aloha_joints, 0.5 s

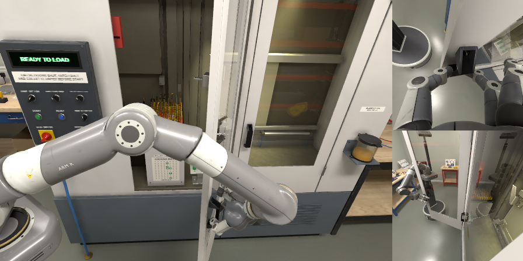R joints 44 60 -19 66 8 111 -117, 507 -391 1064, 16 64 -75, 97 6 25, 23, tips 0 -23 175, 30 109 170, 0 23 177, -30 108 169. Torso joints 910. Base. Camera -1 -603 1717, 74 45 -51, 54 -84 3
[0.771, 1.047, -0.334, 1.159, 0.145, 1.932, -2.041, 0.15, 0.000, -0.023, 0.175, 0.030, 0.109, 0.170, 0.000, 0.023, 0.177, -0.030, 0.108, 0.169, 0.910, 0.000, 0.000, 0.000]

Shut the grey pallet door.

[0.607, 0.774, -0.396, 1.744, 0.473, 1.548, -1.930, 0.06, 0.000, -0.001, 0.166, 0.030, 0.103, 0.173, 0.000, -0.012, 0.161, -0.030, 0.099, 0.175, 0.911, 0.000, 0.000, 0.000]
